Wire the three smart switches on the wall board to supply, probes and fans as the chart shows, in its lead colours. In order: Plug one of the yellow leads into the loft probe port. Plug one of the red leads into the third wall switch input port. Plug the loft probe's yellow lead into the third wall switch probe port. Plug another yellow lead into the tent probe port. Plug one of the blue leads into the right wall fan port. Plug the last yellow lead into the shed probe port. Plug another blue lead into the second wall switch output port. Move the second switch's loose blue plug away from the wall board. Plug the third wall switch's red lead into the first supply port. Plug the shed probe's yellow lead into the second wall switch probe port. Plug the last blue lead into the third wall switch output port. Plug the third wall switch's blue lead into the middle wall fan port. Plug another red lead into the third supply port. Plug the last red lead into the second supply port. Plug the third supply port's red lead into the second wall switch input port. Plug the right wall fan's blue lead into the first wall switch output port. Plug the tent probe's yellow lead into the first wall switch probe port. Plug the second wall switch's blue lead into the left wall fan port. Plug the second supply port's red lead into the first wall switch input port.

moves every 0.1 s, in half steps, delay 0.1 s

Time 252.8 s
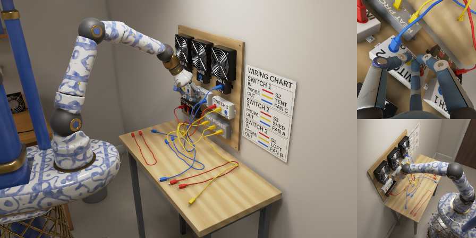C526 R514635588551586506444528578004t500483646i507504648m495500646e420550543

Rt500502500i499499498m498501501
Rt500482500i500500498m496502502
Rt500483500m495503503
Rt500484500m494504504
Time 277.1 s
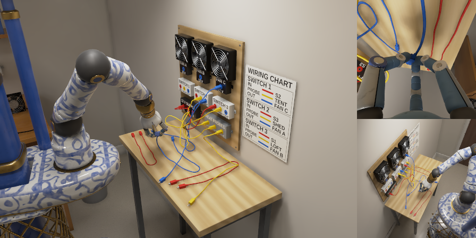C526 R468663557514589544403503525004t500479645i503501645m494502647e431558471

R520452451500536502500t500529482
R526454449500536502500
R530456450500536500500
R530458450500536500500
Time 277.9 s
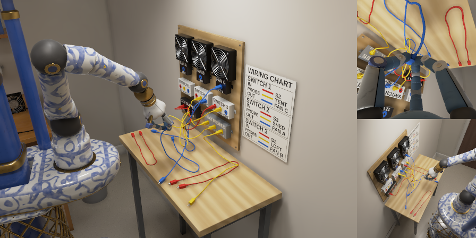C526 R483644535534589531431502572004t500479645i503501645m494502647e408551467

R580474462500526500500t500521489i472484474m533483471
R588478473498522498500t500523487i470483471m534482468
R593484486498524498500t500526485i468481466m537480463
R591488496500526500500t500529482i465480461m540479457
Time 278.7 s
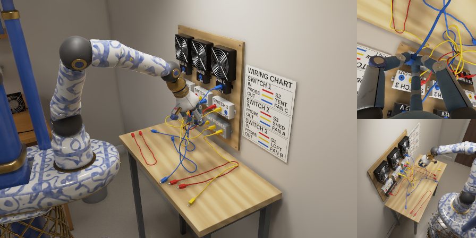C526 R516637533537590524463491592004t500479645i503502645m494502647e429554476

R557504537509510504500t500520490i474485476m531484473
R552504532504506501500t500523487i470483471m534482468
R544504525t500526485i468481466m537480463e545526511
R534504517t500529482i465480461m540479457
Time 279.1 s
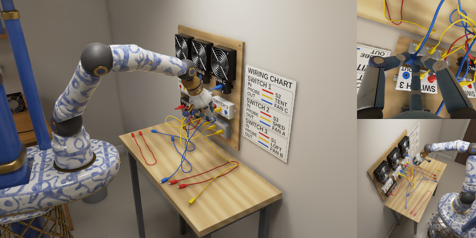C526 R528638540536589527468485594005t500479645i503501645m493502647e440560479

R519502510t500527484i467481465m538480461
Rt500522489i472484474m533483471
Rt500520490i474485476m531484473
hold
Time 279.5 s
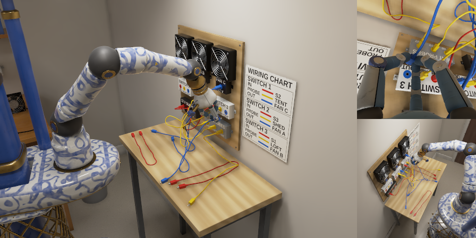C526 R530639541537589527468485594005t500479645i503502645m493502647e443561480

R502498500500498500500
R507486505500486502500
R512476510498476502500
R517480511498478502500
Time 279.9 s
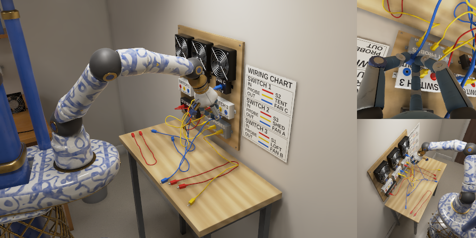C526 R531636542533590530459485590005t500479645i503501645m493502647e445564478

R517488511498484502500
R512494508500490500500
R510498506
R507500505
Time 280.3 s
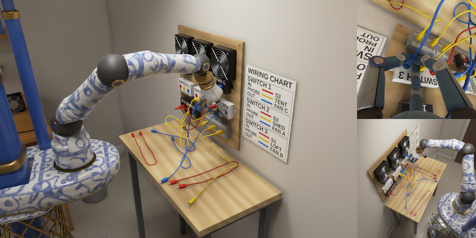C526 R534634544530590532452485587005t500479645i503501645m493502647e449567479

R507500505
R507500505
R509500504
R510500506t500522488i472484473m533483470
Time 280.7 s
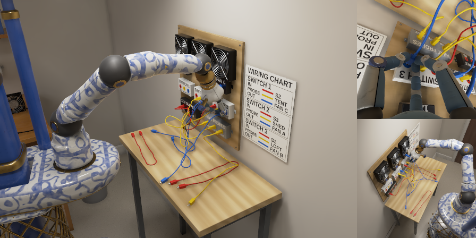C526 R536634545530590532452485587005t500479645i503501645m494502647e450568480

R511502506t500525486i469482469m536481466
R512502508t500528483i466481464m538480460
R514502509t500529482i465480461m539479458
R514502509
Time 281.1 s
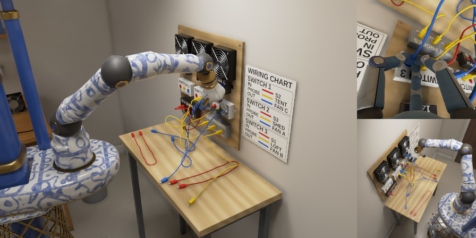C526 R537634545530590532453485587004t500479645i504501645m495502647e451569481

R516504509
R516504509
R514504509
R508504507
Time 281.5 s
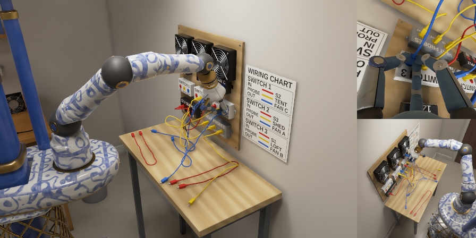C526 R537634546531590532452486587004t500479644i505501646m496502647e452569481

R503502503
R500502502
R500500500
hold
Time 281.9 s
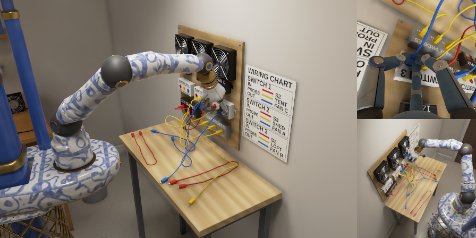C526 R537634545531590532452486587004t500479645i504501645m495502647e451568480

hold
Rt500494499i495498497m504498498
R500500502t500482499i503503501m501500500
Rt500483498m501500500
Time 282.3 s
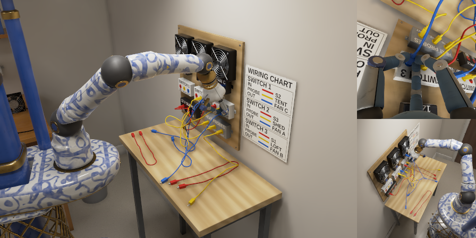C526 R537634546530590532452485587009t500474644i506501646m495502647e451568481

Rt500483499m502500499
Rt500500501m502499498
Rt500507502m503498498
Rt500510502m503497497
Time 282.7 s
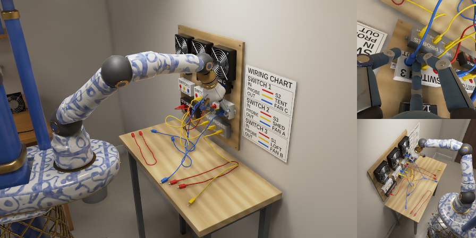C526 R537634546530590532452485587018t500464644i509504647m495503647e451568481

Rm503496497
Rt500503500m502495497
hold
Rm502496499
Rm501496500
R499498496
R487494488498504498500m501497500
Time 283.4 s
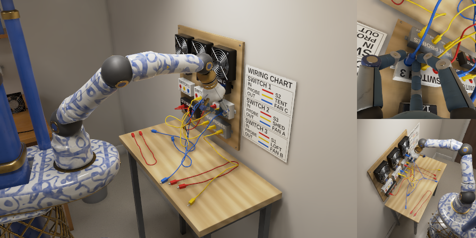C526 R537634546530590532452485587014t500470645i509504647m496502647e451568480

R471490478495506495500
R450484468490508492500m503497498
R432482462488510490500m504496497
R416484463488508490500t500499500m501501498
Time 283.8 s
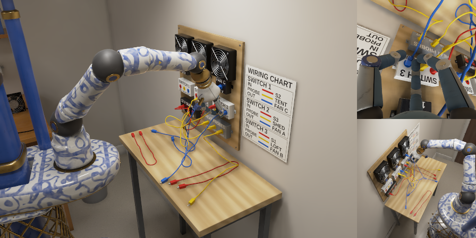C526 R529632540536590526456492590014t500470645i508505647m495500647e438558479

R408490465488504492500t500497501m499503499e397440504
R405496469492502493500m498504500e400452503
R403502476495498497500t500497501e404464500
R404514492498488500500
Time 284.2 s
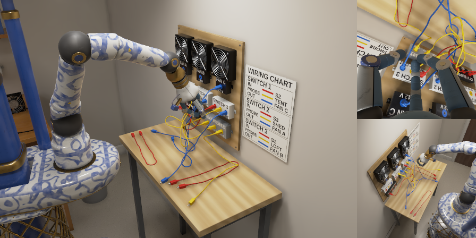C526 R509630533543588518459501591016t500468646i508505647m494502646e415546480

R408528510498480502500t500499501
R413538523500472502500m500501500
R417544532500466502500
R427548540500464502500m500501500
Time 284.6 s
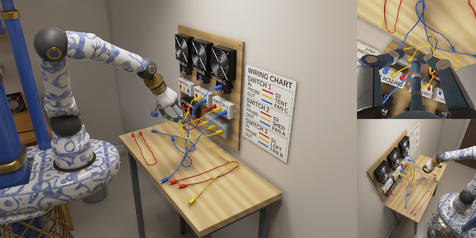C526 R489637535540589524445503583018t500466647i508505647m493503647e406546475

R436550547500462502500
R446554551500462502500
R453558555500462502500
R459562558500462502500
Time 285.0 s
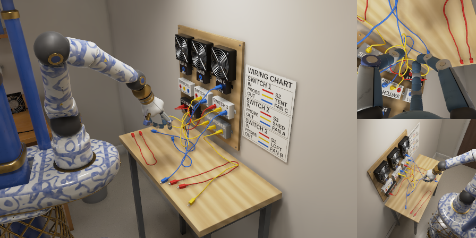C526 R476649546531589533424503565018t500466647i508505647m493504647e413548475

R464566559500462500500
R468566558500464500500
R468564562500466500500
R473560563500470502500
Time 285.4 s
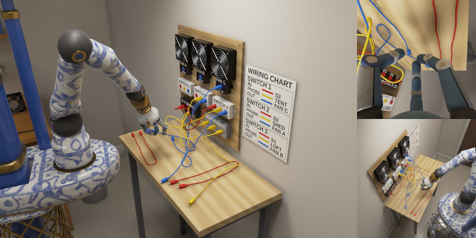C526 R468664559520589540409502541018t500466647i508505647m493504647e429549487

R481554562500474502500
R501544559500480500500
R521532557500486498500
R536522552500492498500
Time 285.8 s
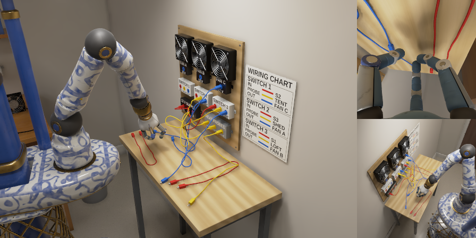C526 R466675572512589544403502524018t500466647i508505647m493504647e441554502

R546514543500494498500
R552508534500496498500
R553504527500498498500
R546502523
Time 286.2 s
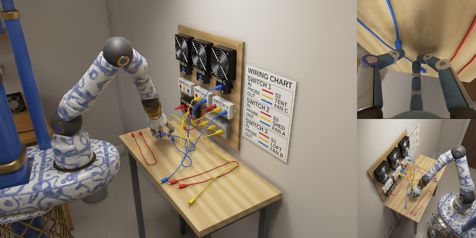C526 R476678582511589544402503519018t500466647i508505647m493504647e452563502

R534500515
R520500508
hold
hold
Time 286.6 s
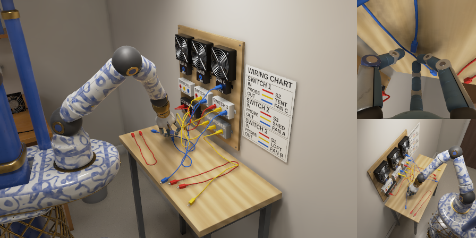C526 R482678585511589544402503519018t500466647i508505647m493504647e456567501

hold
R498508492500496498500
R499518488500490498500
R500526492502490498500
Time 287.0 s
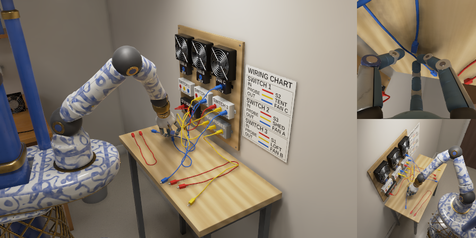C526 R482680584511589544402504517018t500466647i508505647m493504647e457568500

R500528498502494500500
R498520500
R500512500
hold
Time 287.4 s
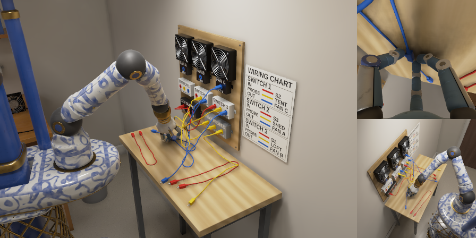C526 R482685583510589545401504513018t500466647i508505647m493504647e459570502

R500502500
R500502500i500499501
hold
Ri501499502
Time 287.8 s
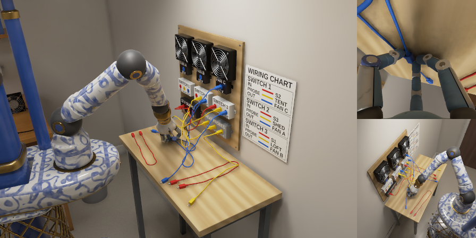C526 R482685583510589545401504513017t500466647i506504646m492504647e459570502

Ri502500502
R502502500500498500500i504501502
R502500500500486500500i505501502
R504498499500474500500i507502502
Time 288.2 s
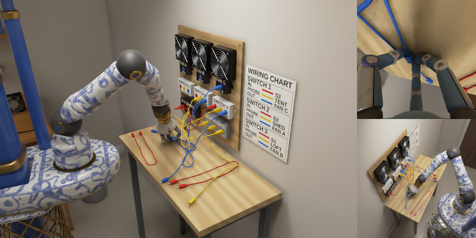C526 R482685583509589545401505511017t500466647i506503647m492504647e460572499

R505498497500468500500i507503501
R505498497500468500500i507503501
R506502499500470500500i505503500
R504504501502474500500i502502500
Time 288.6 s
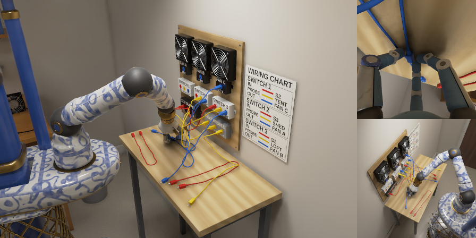C526 R482685582499589545401505488019t500466647i510505647m493504647e466586488

R502504502502486500500i500500501
R500502502500496500500i498498502
Ri495494501
Ri494493500
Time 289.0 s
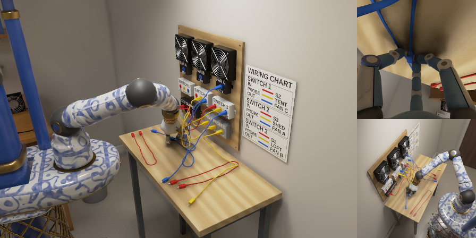C526 R483685583494589545402505479018t500466647i507505646m493504647e467589486

R500502500t500503500i499499500m503499500
R500504502t500506500i498500500m505498500
R498506502m505498499
Rt500506500i499501500
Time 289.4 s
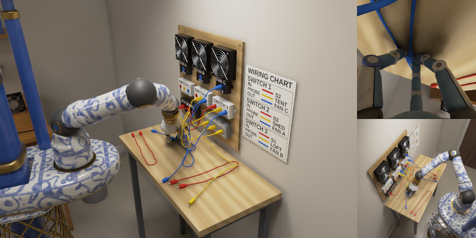C526 R483685583494589546402505479013t500470647i504501646m492504648e467589487

Rt500506500
Rt500501500
Rt500513495i484493490m520489487
Rt500525487i471485474m534481470
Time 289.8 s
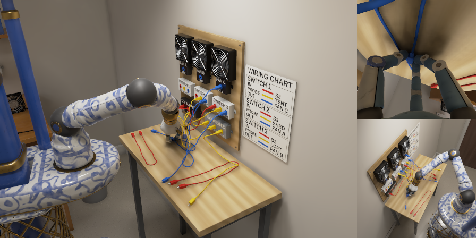C526 R483685583495589546402505479010t500473647i504500646m492504649e467589487

R498498502t500533480i463481460m541477456
R496488501t500528484i466483465m538480461
R490480500500504500500t500522489i470485473m534483470
R477478497500516500500t500520490i472485475m533483472
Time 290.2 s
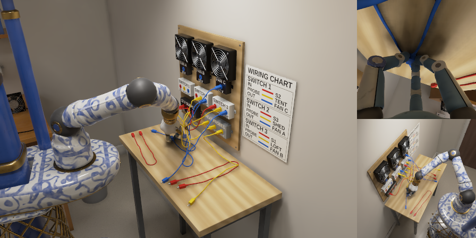C526 R482684583495589546402505479005t500478645i502500645m493502648e466587487

R464478496500526500500
R455480491500530500500
R454484487500530502500t500524487i469483470m536481466
R458486487500524502500t500527485i466482465m539480461
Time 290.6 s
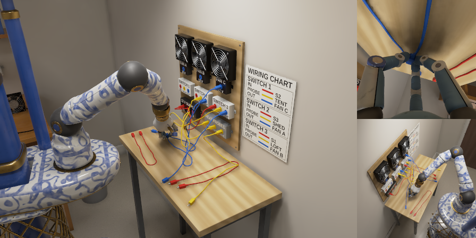C526 R474680581504589546400505499005t500478645i502500645m493502648e456568495

R466488487498518500500t500530483i464480460m541478456
R482494492498510500500t500525487i468483469m537481465
R495498497500504500500t500521490i472485475m533483472
hold
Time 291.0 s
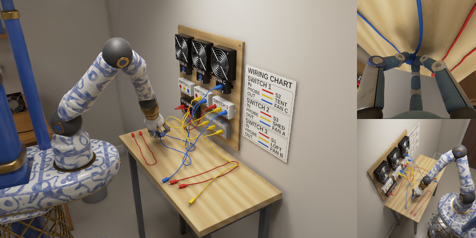C526 R468678579509589545401505510005t500478645i502500645m493502648e448559502

hold
R491482488500504500500m533483471
R481464471500510500500
R478442458500518502500
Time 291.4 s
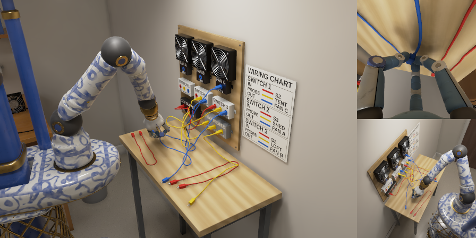C526 R467675577510589545401505513005t500478645i502500645m493502648e444556499

R486428454500524502500t500524487i469483470m536481466
R501420457500530500500t500527485i466482465m539480461
R515420466499536496500t500530482i464480460m541478456
R523422475499538494500
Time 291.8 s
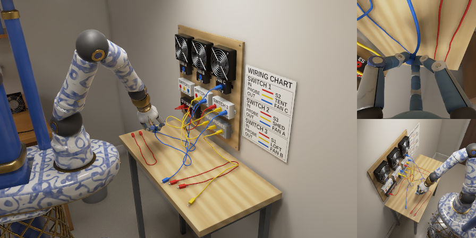C526 R466659568519589542406505533005t500478645i502500645m493502648e425547488

R524426478497536495500
R525430482496536493500
R526434488495536489500
R526440496491534486500t500529483
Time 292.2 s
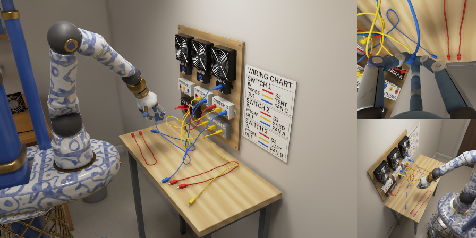C526 R472644563535588532419511557004t500478644i502500645m493502648e408541490

R527446500488530484500
R530452506486526481500
R530456508483526477500e488492550
R531462512480524476500e497494554
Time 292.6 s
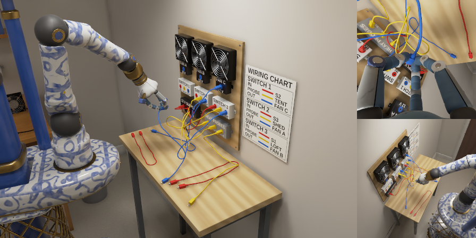C526 R478632563551585514436527572004t500478645i502500645m493501648e401539500

R532466514478522476500e496496568
R532466516477520478500
R533466519477520478500
R531468518476520476500
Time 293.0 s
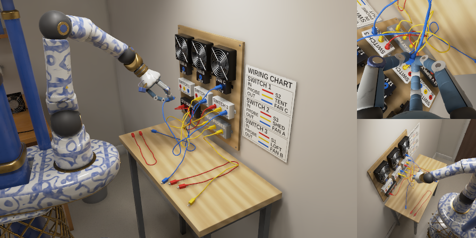C526 R485624565566575491454549574004t500478645i502500645m493501648e398538518

R529468520475518477500t500526485i466482465m539480461
R529470520473516477500t500526486i467482467m538480463
R532472524473516477500t500522489i471484473m534482469
R537478529473516479500t500525487i468482468m537481464
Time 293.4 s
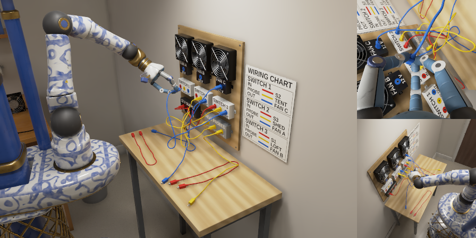C526 R492617569575559468474569568005t500478645i502500645m493502648e392544543

R544484531473514479500t500522489i470484473m535482469
R550494534477510480500t500525487i468482468m537481464e513560596
R553500536482506485500t500528484i465481463m540479459e518560582
R547504529488502490500t500530483i464480460m541479456e513556567
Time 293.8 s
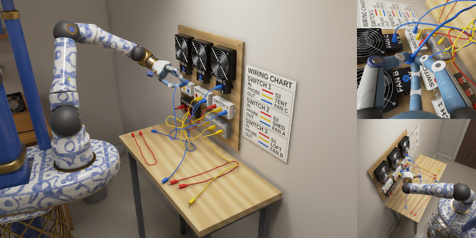C526 R502614576578540452491583556005t500478645i502500645m493502648e394558564

R534504523492500493500
R517500511t500527485i466481464m539480460
Rt500522489i471484473m534482469
R500498500t500520490i472485475m533483471
